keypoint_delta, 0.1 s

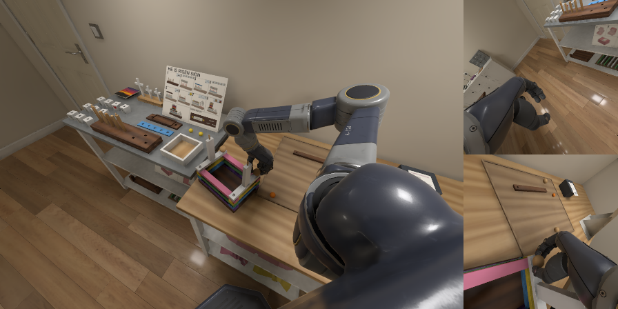R 99 526 420, -13 98 -14, 99 14 6, 22, tips 15 28 124, 24 64 125, 6 66 126, -10 43 56, -22 42 51. L -537 400 -21, 0 100 0, 70 0 -72, 32, tips 15 -23 124, 23 -70 125, 7 -70 125, -10 -40 66, -22 -39 59. Base. Head -34 46. Camera 650, 0 72 69, 100 0 0

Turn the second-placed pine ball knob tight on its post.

R500500500514502500485498499t500503500i500498499m500497499r500500500l500500500 L500500500503499497497500503t500500500i500500500m500500500r500500500l501500499 B500500500
